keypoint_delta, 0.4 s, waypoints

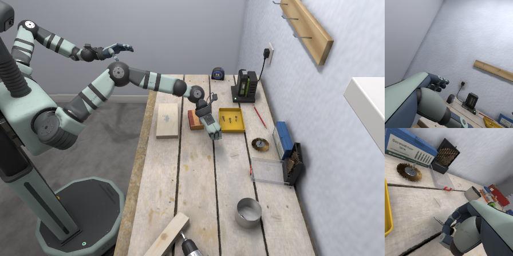R 95 767 708, 14 99 -1, 48 -8 -87, 0, tips 15 31 89, 16 43 91, 6 37 55, -9 35 49. L -342 624 1150, 80 8 -59, -59 28 -76, 81, tips 13 10 103, 18 -89 104, 3 -89 105, -11 -90 102. Camera 814, 0 71 71, 100 0 0

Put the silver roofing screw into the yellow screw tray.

R500482518516499497533492501t501503499i501497498m500500501r500500500 L500500500
